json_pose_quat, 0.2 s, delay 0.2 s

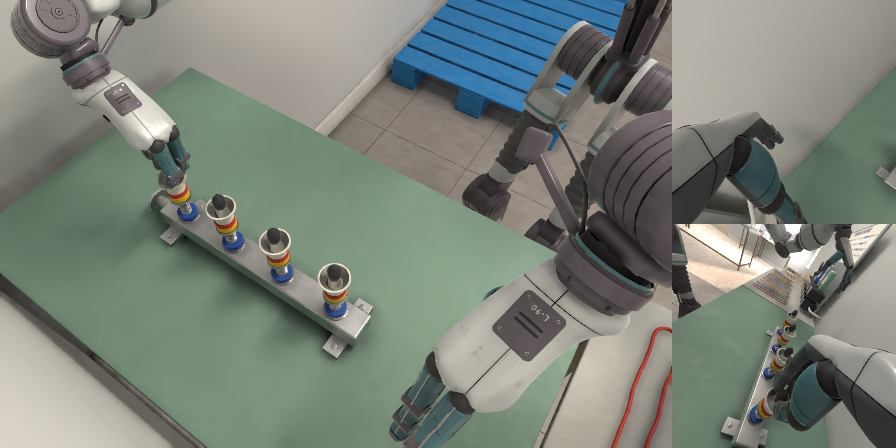R 785 -303 189, 0 0 -100, -12 99 0, 13, tips 21 37 153, 34 70 155, 9 70 155. L 730 243 322, 0 0 -100, -100 0 0, 119, tips 21 13 152, 30 -130 154, 6 -130 154. Base. Camera 900 271 794, -35 -43 -83, -77 64 -2
{"right": {"position": [0.785, -0.303, 0.189], "rotation": [0.002, -0.060, 0.998, -0.002], "gripper": 0.013, "thumb": [0.021, 0.037, 0.153], "index": [0.034, 0.070, 0.155], "middle": [0.009, 0.070, 0.155]}, "left": {"position": [0.730, 0.243, 0.322], "rotation": [0.000, 0.707, -0.707, 0.000], "gripper": 0.119, "thumb": [0.021, 0.013, 0.152], "index": [0.030, -0.130, 0.154], "middle": [0.006, -0.130, 0.154]}, "base": [0.000, 0.000, 0.000]}

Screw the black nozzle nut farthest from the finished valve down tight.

{"right": {"position": [0.786, -0.305, 0.189], "rotation": [0.001, 0.263, 0.965, -0.004], "gripper": 0.000, "thumb": [0.023, 0.051, 0.150], "index": [0.032, 0.063, 0.152], "middle": [0.008, 0.065, 0.151]}, "left": {"position": [0.729, 0.242, 0.323]}}
